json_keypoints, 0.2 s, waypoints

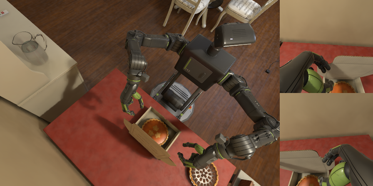R 596 -84 320, 0 66 -75, 95 -25 -21, 35, tips 15 21 125, 24 71 126, 6 71 125, -10 40 66, -22 39 59. L 591 189 317, 2 -65 -76, -94 -27 21, 28, tips 15 -27 124, 23 -69 125, 6 -69 124, -10 -40 65, -22 -39 59. Base. Camera 796 25 1005, -36 -21 -91, -66 74 10
{"right": {"points": [595.2, -163.1, 410.8, 569.9, -77.6, 326.1, 621.5, -91.2, 314.5], "thumb": [15.0, 21.2, 124.5], "index": [24.0, 70.9, 125.5], "middle": [6.0, 70.6, 125.2], "ring": [-9.8, 40.3, 66.2], "little": [-21.6, 38.9, 59.4]}, "left": {"points": [588.9, 266.7, 407.9, 568.4, 182.5, 321.6, 613.1, 195.2, 311.6], "thumb": [15.3, -26.7, 123.7], "index": [23.2, -69.2, 125.2], "middle": [6.2, -69.3, 124.5], "ring": [-10.0, -40.0, 65.3], "little": [-21.5, -39.2, 58.9]}, "base": [0.0, 0.0, 0.000]}

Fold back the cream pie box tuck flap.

{"right": {"points": [625.6, -158.4, 422.8, 601.4, -73.5, 337.9, 650.3, -79.6, 332.3], "thumb": [15.4, 25.1, 124.1], "index": [23.5, 68.8, 125.1], "middle": [6.0, 69.3, 124.7], "ring": [-9.8, 40.4, 65.8], "little": [-21.0, 38.9, 58.9]}, "left": {"points": [618.7, 263.7, 419.5, 598.6, 179.3, 333.5, 643.5, 186.3, 328.2], "thumb": [15.3, -25.5, 124.4], "index": [23.6, -69.2, 125.6], "middle": [6.3, -69.5, 125.4], "ring": [-9.6, -40.0, 65.6], "little": [-20.5, -39.2, 59.0]}, "base": [0.1, -0.1, 0.000]}
